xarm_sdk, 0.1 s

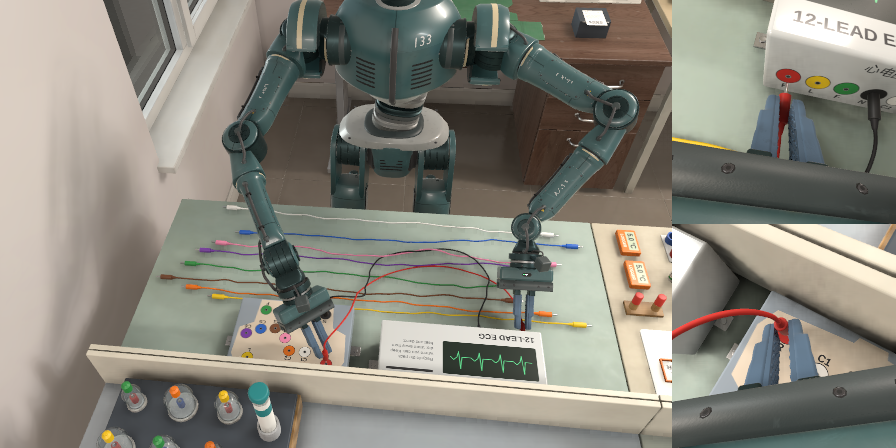R 698 -101 84, 49 42 -76, 66 -75 0, 11. L 567 318 45, 77 2 -64, 1 -100 -2, 11. Base. Camera 1301 48 1145, -66 -12 -74, -13 99 -4
right.set_servo_cartesian([698.5, -101.2, 83.8, 179.8, -40.2, 41.5])
right.set_gripper_position(82)
left.set_servo_cartesian([566.9, 318.4, 44.7, -178.5, -50.4, -0.4])
left.set_gripper_position(82)
base.move(0.0, 0.0, 0.0)

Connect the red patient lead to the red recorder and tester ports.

right.set_servo_cartesian([697.7, -100.5, 78.7, 179.8, -40.2, 41.5])
right.set_gripper_position(3)
left.set_servo_cartesian([571.9, 318.2, 44.7, -178.8, -50.6, -0.4])
left.set_gripper_position(3)
